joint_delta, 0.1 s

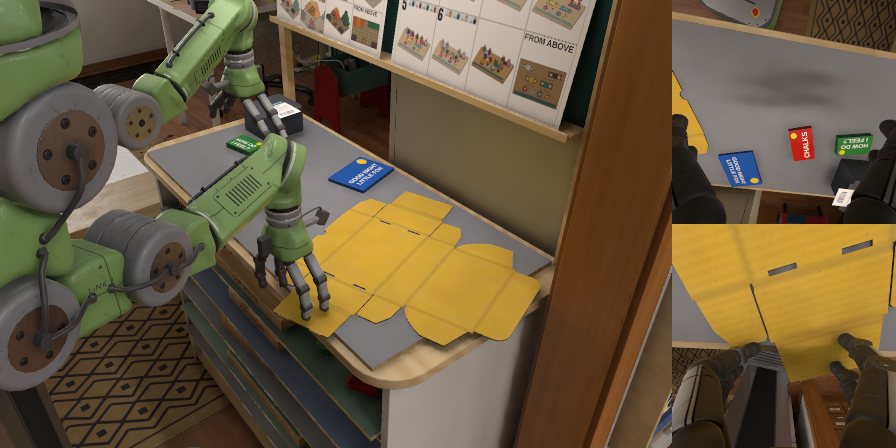R joints -39 -30 94 27 36 -114 149, 374 32 22, -1 -4 -100, 31 -95 4, 86, tips 10 -34 147, 18 68 145, -18 64 146, -18 -59 147. L joints 31 -18 87 47 68 -158 -33, 424 407 160, 1 1 -100, -34 94 0, 126, tips 18 101 127, 18 -102 129, -18 -102 129, -18 102 129. Torso joints 685. Base. Camera 133 -751 718, 32 76 -56, 91 -40 -2

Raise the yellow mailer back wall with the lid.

R491589455448501514534521t508473500i500493502m500497501r500498500 L502529477487496506493500t500500500i500500500m500500500r500500500 T499 B499499500
